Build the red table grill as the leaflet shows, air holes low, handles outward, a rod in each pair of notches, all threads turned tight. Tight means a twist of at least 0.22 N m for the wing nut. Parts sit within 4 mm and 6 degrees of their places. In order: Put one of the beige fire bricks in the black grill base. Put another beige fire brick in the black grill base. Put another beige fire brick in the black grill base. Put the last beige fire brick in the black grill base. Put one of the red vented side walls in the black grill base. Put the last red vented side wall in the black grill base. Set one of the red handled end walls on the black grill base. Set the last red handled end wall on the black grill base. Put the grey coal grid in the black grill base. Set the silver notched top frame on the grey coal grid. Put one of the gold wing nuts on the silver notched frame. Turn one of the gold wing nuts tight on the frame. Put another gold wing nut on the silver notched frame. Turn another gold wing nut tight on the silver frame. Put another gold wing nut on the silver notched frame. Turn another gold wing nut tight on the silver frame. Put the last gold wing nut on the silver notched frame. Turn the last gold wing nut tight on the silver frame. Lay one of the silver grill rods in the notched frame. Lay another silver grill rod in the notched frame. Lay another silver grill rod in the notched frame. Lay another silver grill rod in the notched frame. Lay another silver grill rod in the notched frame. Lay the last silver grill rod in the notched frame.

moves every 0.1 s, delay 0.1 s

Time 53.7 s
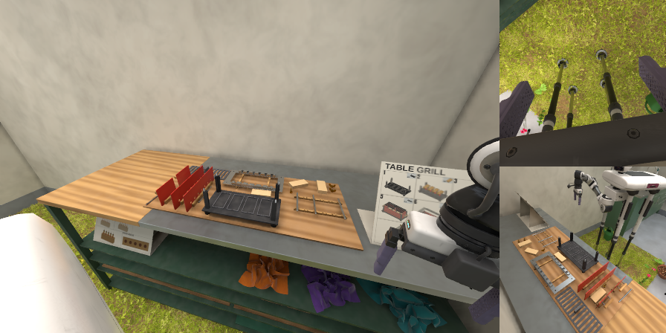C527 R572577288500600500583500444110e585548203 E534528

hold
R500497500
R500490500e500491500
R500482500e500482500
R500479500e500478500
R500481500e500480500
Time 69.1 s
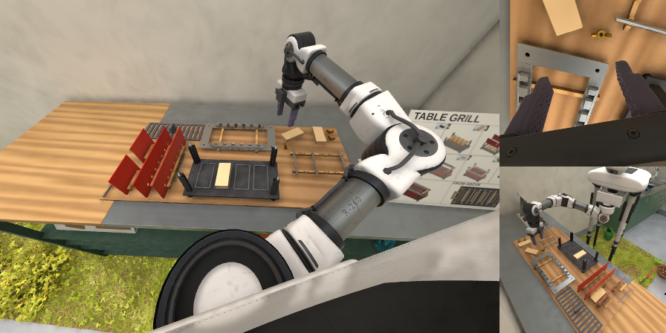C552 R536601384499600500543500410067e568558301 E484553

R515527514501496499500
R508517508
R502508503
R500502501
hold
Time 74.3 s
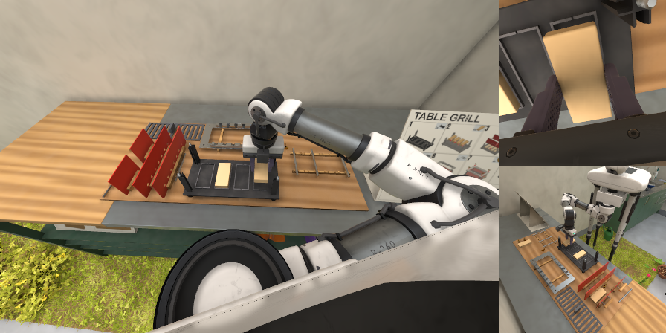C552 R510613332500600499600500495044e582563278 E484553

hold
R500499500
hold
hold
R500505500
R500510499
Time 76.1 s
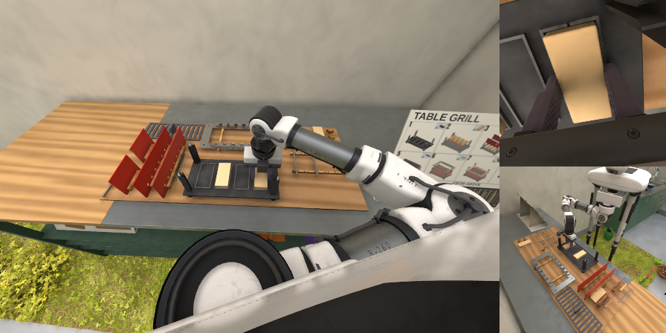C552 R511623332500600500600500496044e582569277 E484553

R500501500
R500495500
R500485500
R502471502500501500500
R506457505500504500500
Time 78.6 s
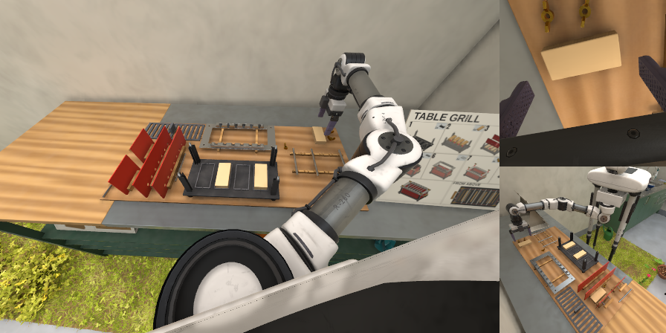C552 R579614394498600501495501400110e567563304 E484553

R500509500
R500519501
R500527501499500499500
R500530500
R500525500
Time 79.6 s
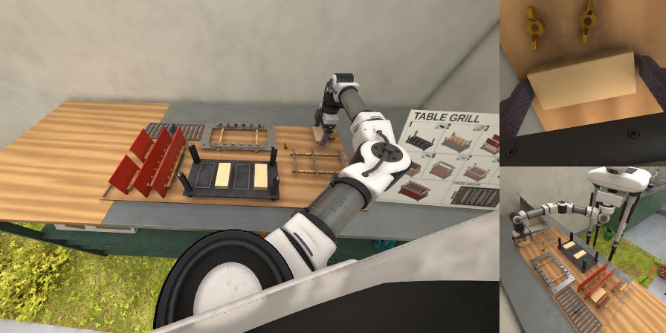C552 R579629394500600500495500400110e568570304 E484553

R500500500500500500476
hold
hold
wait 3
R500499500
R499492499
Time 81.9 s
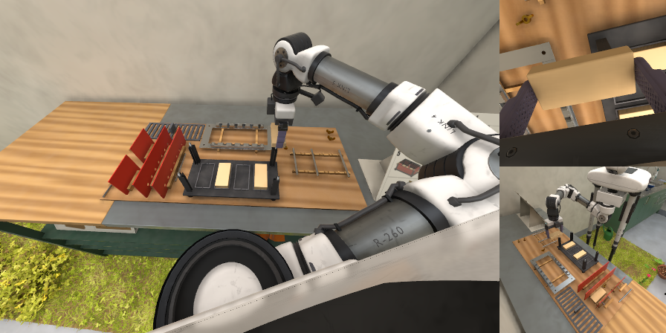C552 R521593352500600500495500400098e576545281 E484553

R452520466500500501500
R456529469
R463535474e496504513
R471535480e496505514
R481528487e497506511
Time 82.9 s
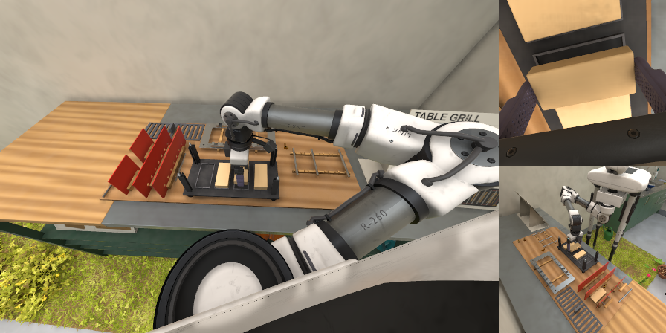C552 R494615332499600500495500400098e573546288 E484553

R500505501
R500510501
R500511501
R500510500
R500509500
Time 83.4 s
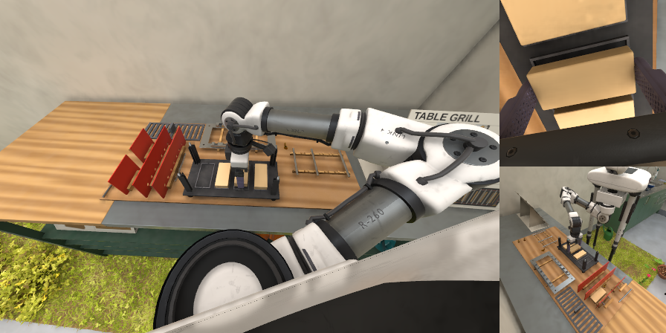C552 R494619332499600500495500400098e573548289 E484553

R500507500
R500506500
R500505500
R500503500
hold
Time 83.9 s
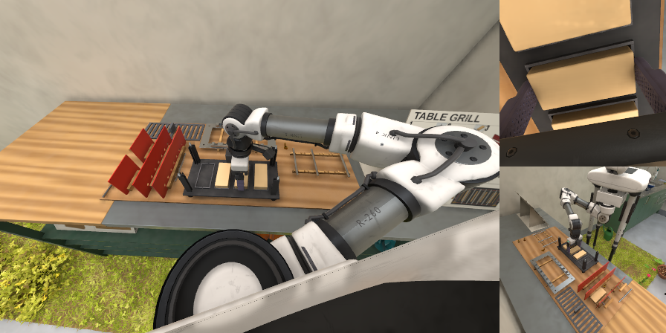C552 R494622332499600499495499400098e573549290 E484553

hold
R500500500500500500500
hold
hold
hold
R500500500500500500510
R500500500500500500509
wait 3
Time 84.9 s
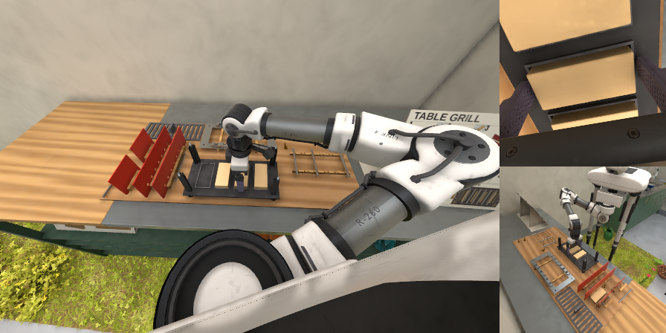C552 R494622332500600499495499400107e573549291 E484553

hold
R500497500
R500489500501500500500
R495479502501500500503
R482471506
R468468512e482499530
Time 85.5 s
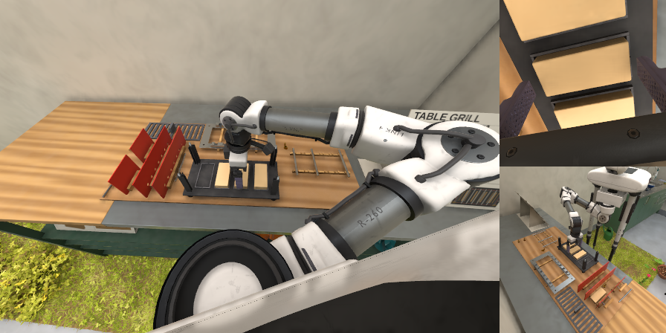C552 R493616333500600500495500400107e572547290 E484553

R455472516e472502543
R447478519
R444481520e456500548
R443484520500500501500e454508546
R443488521e449503540
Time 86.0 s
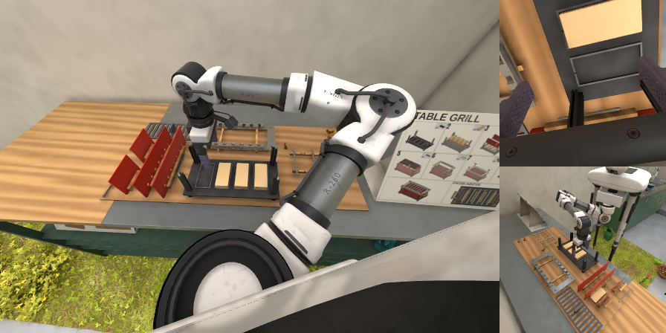C552 R467602342500600499495499400110e555545312 E484553

R442491521
R442493520
R442495521
R442499522
R442504521
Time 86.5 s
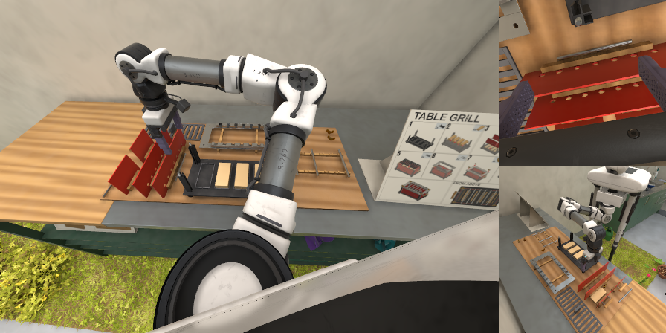C552 R435598354499600499495499400110e525545329 E484553

R443510521
R448517520
R457527517
R469532512
R484529507
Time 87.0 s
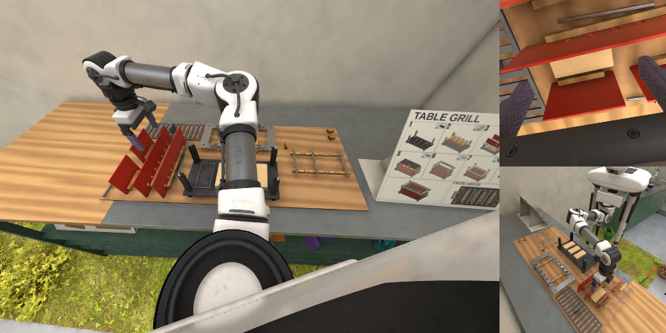C552 R407607363499600499495499400110e495551336 E484553

R495520503
R500509501
hold
hold
R500509500
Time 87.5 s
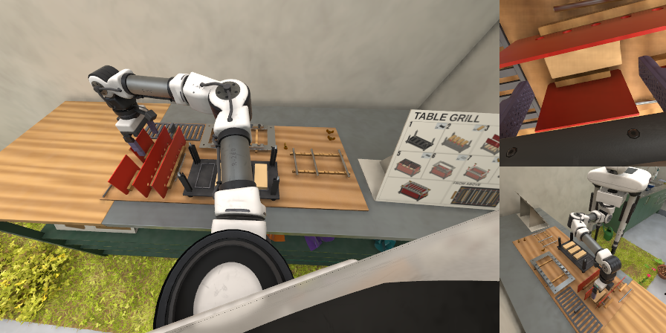C552 R405614365499600499495499400110e491555337 E484553

R499519500500500499500
R499527500
R499529499
R500524499
R501517500
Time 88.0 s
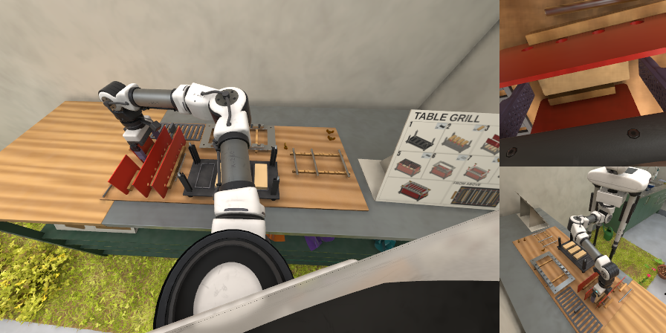C552 R404626364500600499495499400110e490560338 E484553

R501509500
hold
hold
hold
R500500500500500500476
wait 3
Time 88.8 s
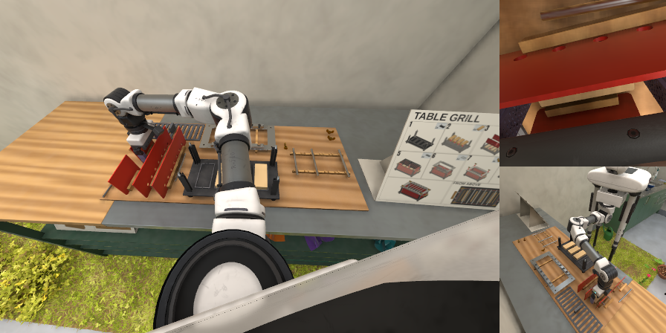C552 R404629364500600499495499400110e490562338 E484553

hold
hold
R499495500
R499487500
R500473500
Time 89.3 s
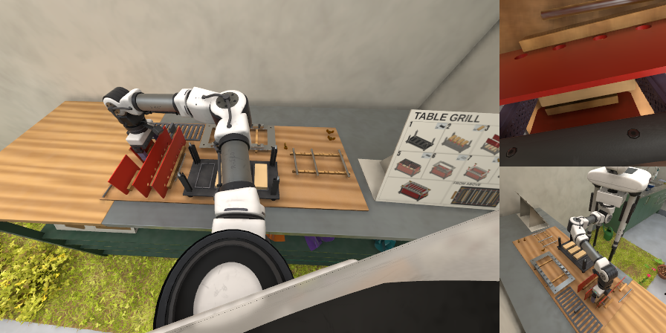C552 R404628364500600499495499400098e490562338 E484553

R500459501
R502449500
R505444497
R517448490
R534461481
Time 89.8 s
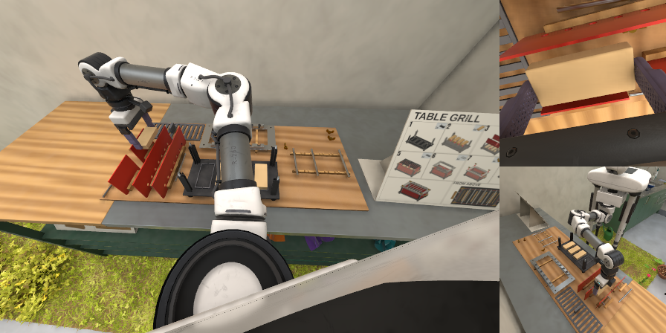C552 R406603363499600500495500400098e491551336 E484553

R548474475
R553482472
R554488471
R554492470
R555497470
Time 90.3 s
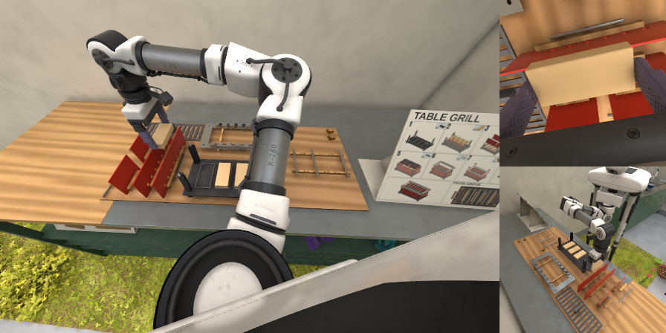C552 R432591349499600500495500400098e517541330 E484553

R556501470
R552511472
R544524476
R530537483
R514545492
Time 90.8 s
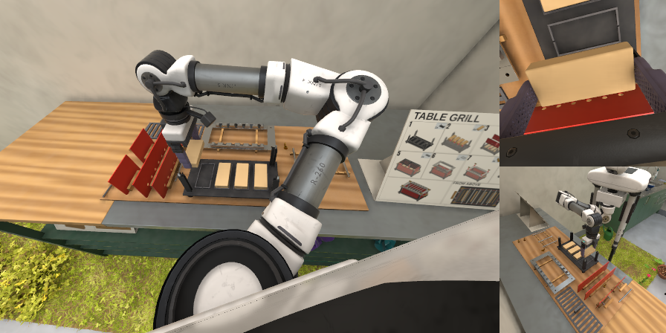C552 R459598335500600500495500400098e545543318 E484553

R503541498
R499530500
R499517500
R500506500
hold
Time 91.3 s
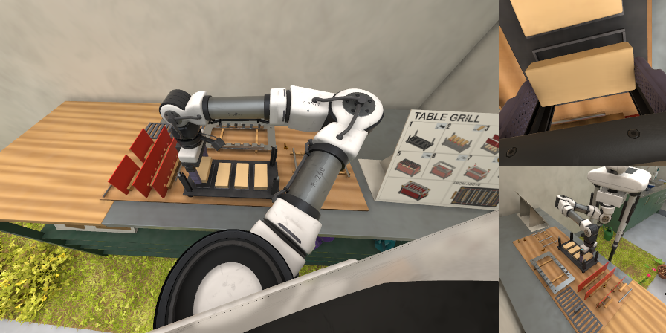C552 R461615334500600499495499400098e549551318 E484553

hold
hold
R500505500
R501510500
R500511500
R500509500
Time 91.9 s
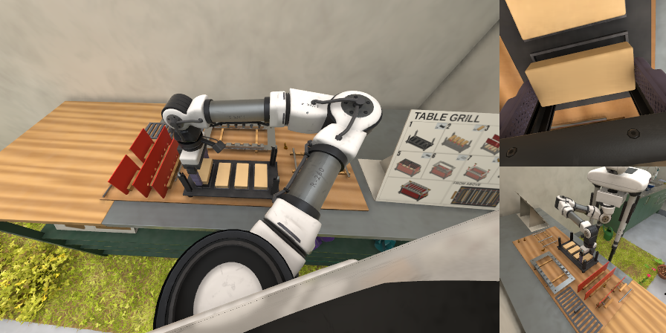C552 R461617334500600499495499400098e549552319 E484553

R500508500
R500507500
R500506500
R500505500
R500503500
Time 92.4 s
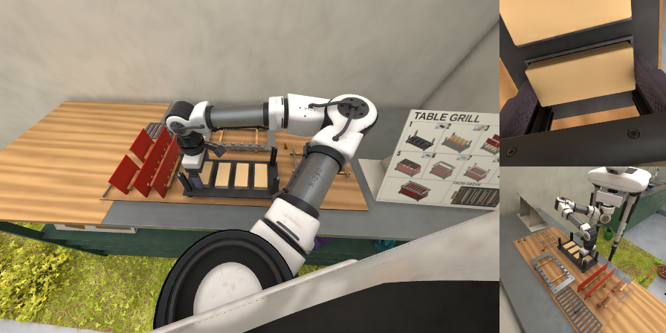C552 R461622334500600499495499400098e549554319 E484553

hold
hold
R500501500500499500510
R500501500500499500509
hold
hold
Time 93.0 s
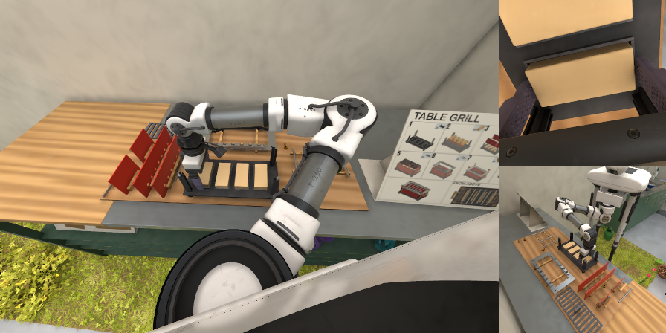C552 R461622334500600499496499400108e549554320 E484553

R500495500
R500487500
R500475500
R500462500
R498453501500498500460
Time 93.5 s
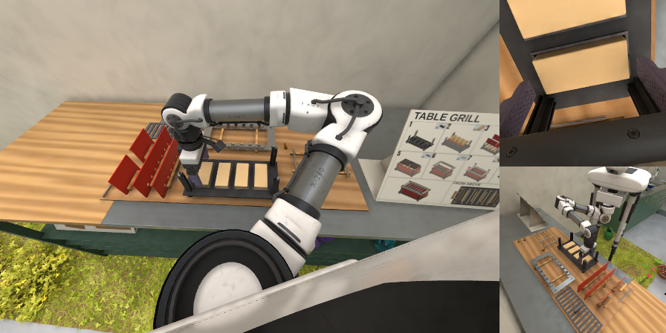C552 R461614334500600499496499400107e549552319 E484553

R494449503500492500460
R487457507500483500460e486492507
R479473512499472500468
R474487515499464500500
R472495516500462500500
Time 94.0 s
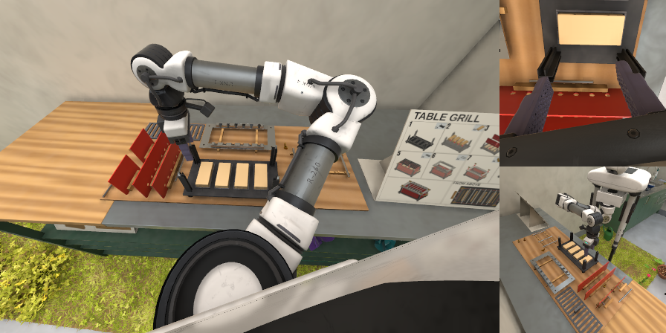C552 R454593338499600499528499404067e544546320 E484553

R473499516501462500500
R473502516500462500500
R473504516500462500500
R473504516500462500500
R474504515501463500500e473500509
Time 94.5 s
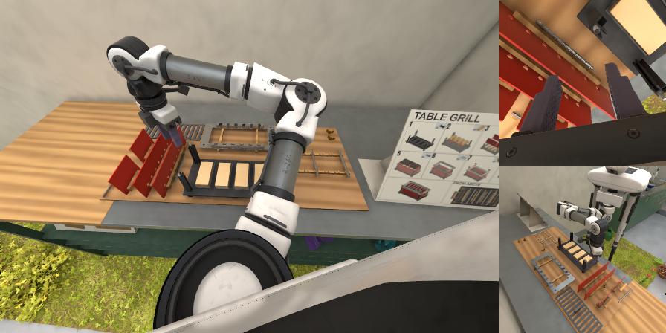C552 R439593347500600499585500447046e528552331 E484553

R476504514501466500500e477493505
R481501511500473500500e481496504
R487498508500482501500
R492498505500490501500
R497499502501496500500
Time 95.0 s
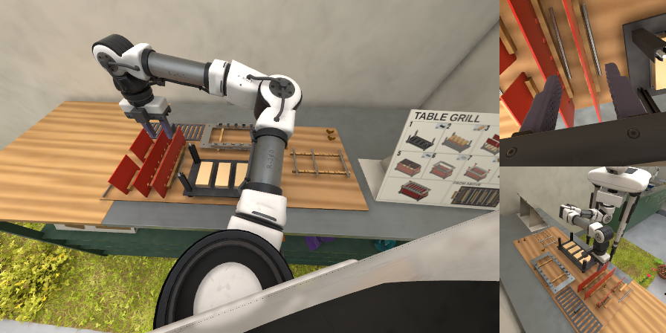C552 R429594353499600499600501494046e516552334 E484553

R499500500501499500500
hold
hold
R501507498500500500482
R500516496
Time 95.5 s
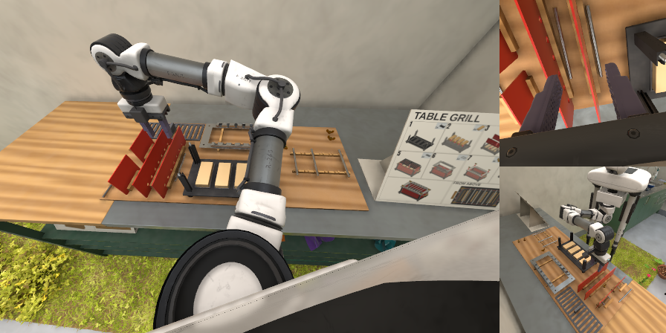C552 R428594353499600500600501496046e515552334 E484553

R500527494
R500534492
R500534493
R500529496
R500521498
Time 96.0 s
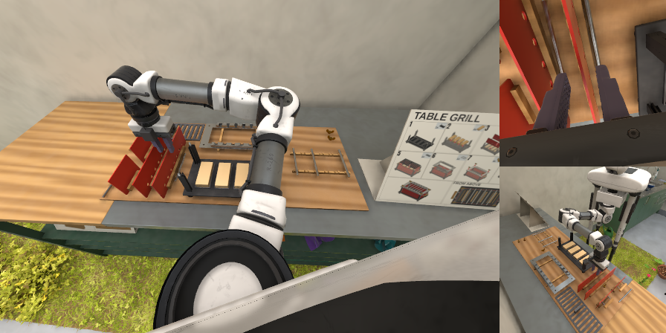C552 R428610349499600500600501496028e517558335 E484553

R500514499
R500507500
hold
R500500500
hold
R500500500500500500472
hold
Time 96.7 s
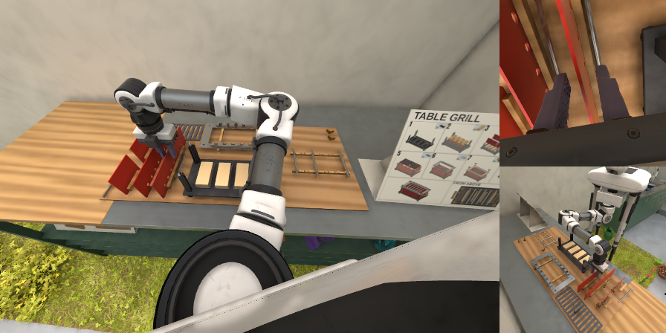C552 R428615349499600500600501496028e517562336 E484553

hold
hold
hold
hold
R500499500
R500491500
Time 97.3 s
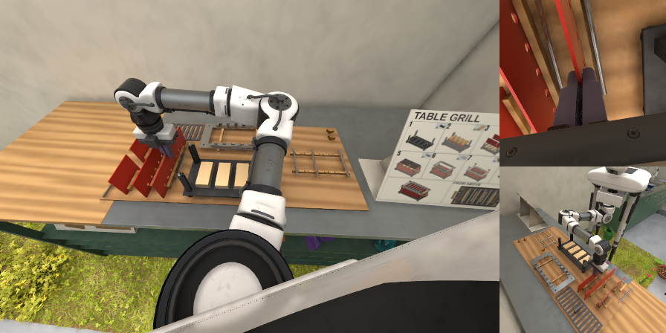C552 R428615349499600500600501496003e517562336 E484553

R500479500
R502463500500502500500
R505449500500505500500
R514443500500511500500
R525443500500518500500
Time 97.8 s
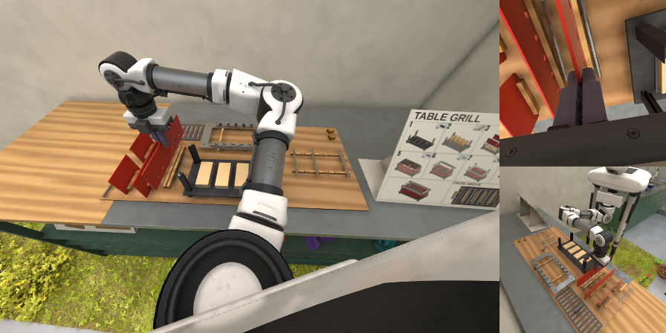C552 R430598349499600499600500490003e518555334 E484553

R535450499500526500500
R541459499500532500500
R545469499500535500500
R547476499500536500500
R549483499500537500500
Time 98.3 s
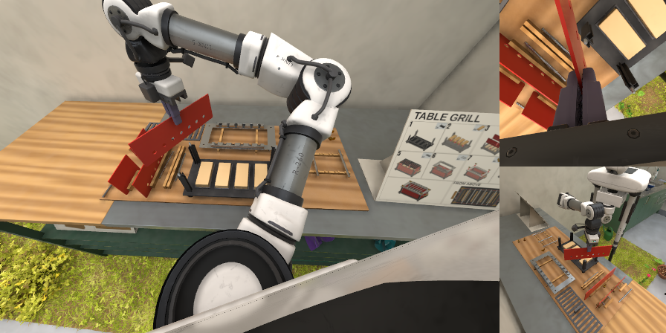C552 R451576349499600499579500439003e532541325 E484553

R550489499500538499500
R550494499500538499500
R549499499500537500500
R545506499500534500500
R539512499500529500500
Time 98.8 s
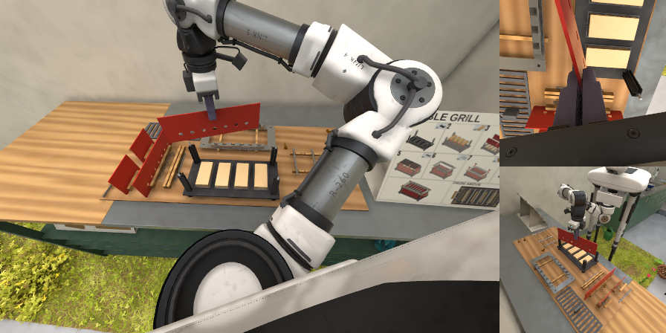C552 R477573348499600500520500402003e553535308 E484553

R525516499500518499500
R512516499500508499500e509502491
R504509500500503500500e503500496
hold
hold
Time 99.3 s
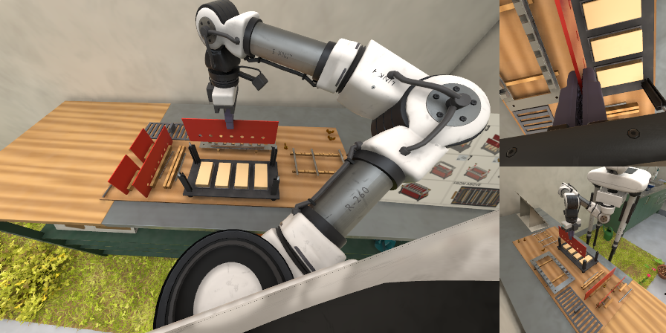C552 R487580348499600499495499400003e561536299 E484553

hold
R500502500500500501500
R500506500500500502500
R500508500500500503500
R500507499
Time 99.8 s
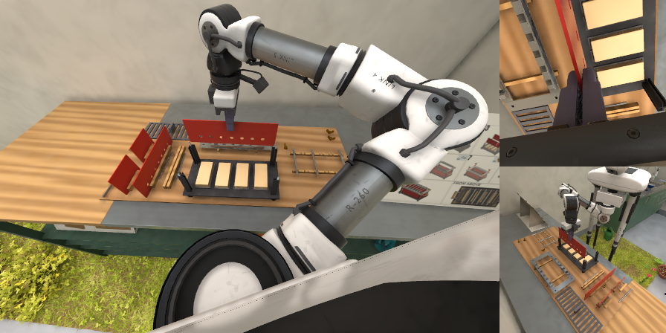C552 R487582348497600500495499400003e562538299 E484553

R500507499500500501500
R500508500
R502505500
R503502499
R501502499500500498500
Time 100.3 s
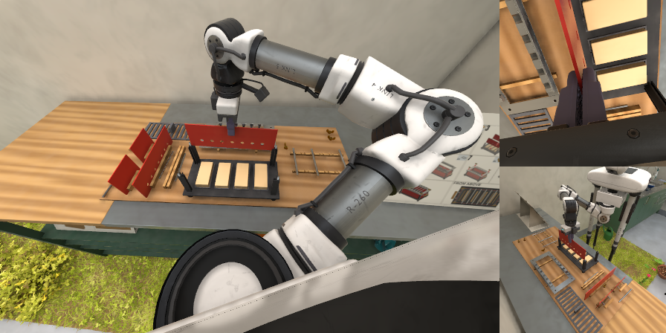C553 R487587348496600500495499400003e564540299 E484553

R499504500500500496500
R498505500
R498504500
hold
R500499499
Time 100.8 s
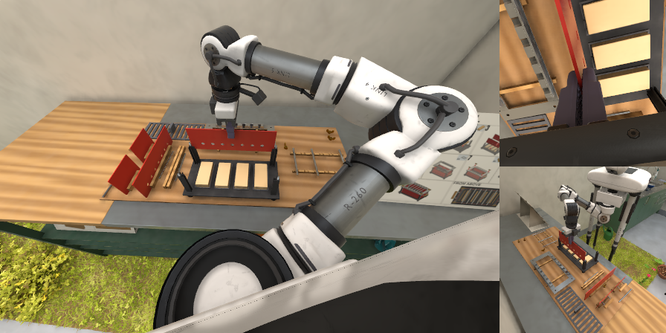C552 R486590348499600500495500400003e562540300 E484553

hold
hold
R500507500499500500500
R500517500
R499525500
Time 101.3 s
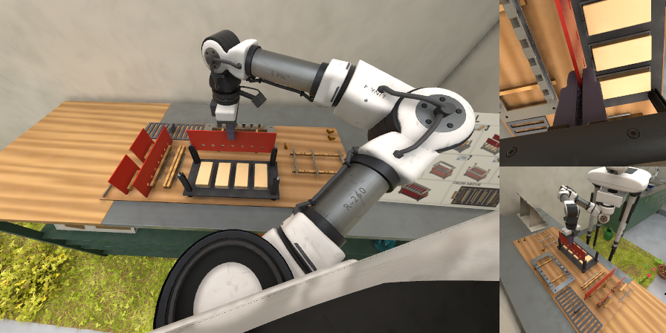C552 R487592348499600499495499400003e563541300 E484553

R499528499
R500526499
R500522499
R500515500
R500509500
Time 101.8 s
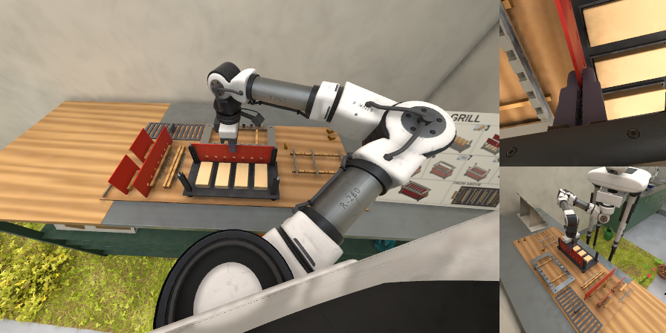C552 R487607348499600499495499400003e564547302 E484553

R500503499
hold
hold
hold
R500498500500500500500
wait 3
R500500500500500500512
hold
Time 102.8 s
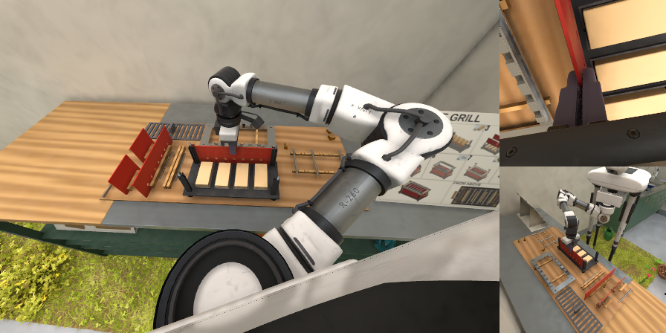C552 R486608348499600500495499400003e564548302 E484553

hold
hold
R500497500
R500490500
R497481500500498500500
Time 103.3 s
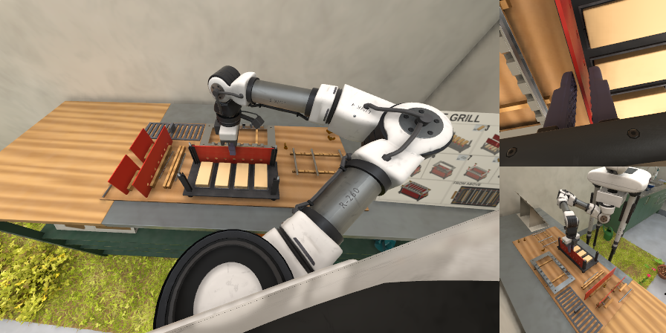C552 R486607348499600499495499400015e564548302 E484553

R491470500500494500500
R479468502500488500531
R464476503500479500500
R453487504500471500500
R448494504500468500500
